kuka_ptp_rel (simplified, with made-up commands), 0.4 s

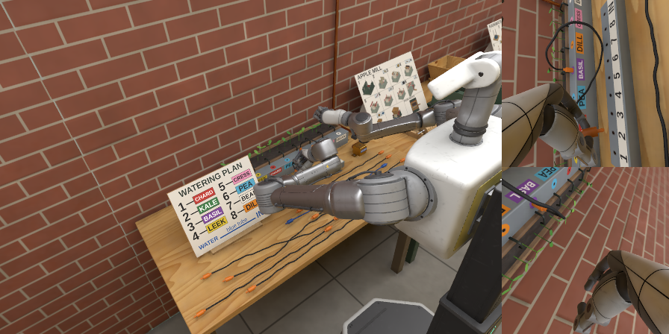R joints 46 54 -64 98 -37 -43 25, 777 -234 259, 90 -44 -10, 44 89 9, 11, tips 17 31 122, 18 71 123, 7 47 80, -11 44 71. L joints 60 28 -80 102 16 -87 37, 660 39 104, 33 57 -75, -77 62 13, 5, tips 16 -31 121, 20 -55 123, 7 -48 68, -11 -47 60. Torso joints 763. Base. Camera -227 740 1003, 70 -38 -60, -55 -83 -12

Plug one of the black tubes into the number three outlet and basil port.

R: GRIP(11.7)
L: PTP_REL {A1 0.27, A2 -5.85, A3 -5.26, A4 -7.48, A5 -7.82, A6 -4.48, A7 3.63}
L: GRIP(0.0)
